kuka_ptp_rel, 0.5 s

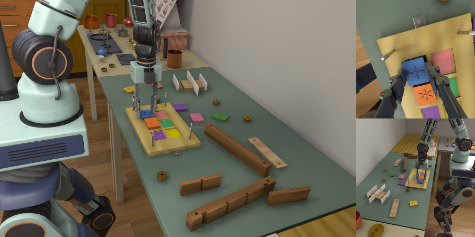R joints -16 27 17 132 -20 23 -41, 328 178 40, -1 0 -100, 100 0 -1, 42. Torso joints 372. Base. Camera 58 -701 564, 36 78 -51, 92 -38 6

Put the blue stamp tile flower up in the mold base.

PTP_REL {A1 -0.26, A2 0.47, A3 -0.34, A4 0.07, A5 -0.35, A6 -0.53, A7 0.28}
GRIP(32.3)
